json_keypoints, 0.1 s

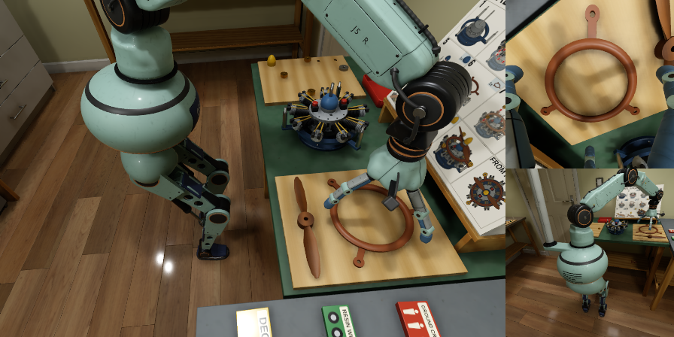R 454 -449 857, -1 2 -100, -50 87 2, 142, tips 0 -101 134, 87 50 134, -87 50 134. Base. Camera 194 -765 1342, 3 67 -74, 100 -8 -4
{"arm": {"points": [455.1, -450.8, 977.4, 494.7, -519.1, 856.0, 413.6, -378.8, 858.8], "thumb": [0.0, -101.1, 133.9], "index": [87.4, 50.4, 134.2], "middle": [-86.5, 50.2, 134.4]}, "base": [0.0, 0.0, 0.000]}

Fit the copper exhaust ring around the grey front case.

{"arm": {"points": [455.2, -450.9, 973.4, 495.2, -520.1, 852.7, 414.5, -379.5, 854.1], "thumb": [0.0, -101.4, 133.9], "index": [87.4, 51.0, 134.4], "middle": [-87.3, 50.7, 133.8]}, "base": [0.0, -0.1, 0.000]}
